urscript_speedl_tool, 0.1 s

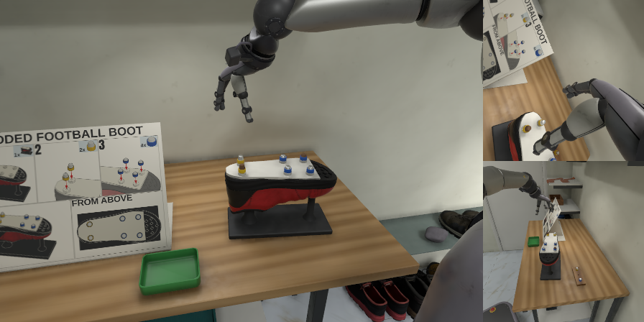R -17 189 577, 0 100 0, -62 0 78, 81, tips 13 -11 103, 20 89 104, 5 90 105, -8 34 55. Base. Camera 510, 0 47 89, 100 0 0

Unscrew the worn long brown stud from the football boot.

speedl(in_tool([0.000, 0.000, 0.000, 0.01, 0.02, 0.00]), a=5)
rq_move(0)
set_thumb([0.000, 0.000, 0.000])
set_index([0.000, 0.000, 0.000])
set_middle([0.000, 0.000, 0.000])
set_ring([0.000, 0.000, 0.000])
set_base([0.039, -0.059, 0.29])
